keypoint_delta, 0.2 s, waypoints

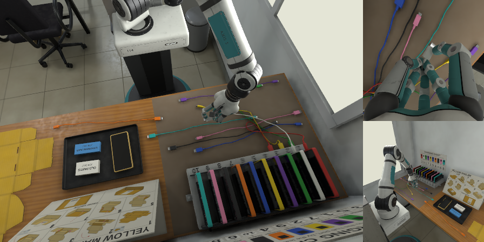R 131 715 324, -25 96 -8, 15 12 98, 1, tips 0 -11 147, 41 -14 146, 6 -5 147, 1 6 149, -6 -2 150. Base. Camera 1599, -2 92 39, 100 2 0

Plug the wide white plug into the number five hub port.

R511493497499498489493498480t500508496i495501499m489499496r504488494l513504493 B500500500
